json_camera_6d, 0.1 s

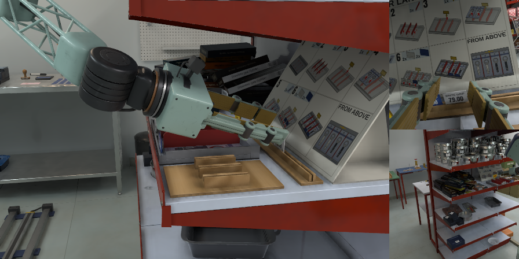R 155 -9 738, 90 23 38, 18 60 -78, 55. Base. Camera 599, 0 -96 -29
{"arm": {"position": [0.155, -0.009, 0.738], "rotation": [0.404, -0.769, -0.496, 0.176, 0.597, -0.782], "gripper": 0.055}, "base": [0.000, 0.000, 0.000]}

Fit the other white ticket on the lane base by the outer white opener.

{"arm": {"position": [0.165, -0.004, 0.741], "rotation": [0.401, -0.770, -0.497, 0.175, 0.597, -0.783], "gripper": 0.055}, "base": [0.000, 0.000, 0.000]}
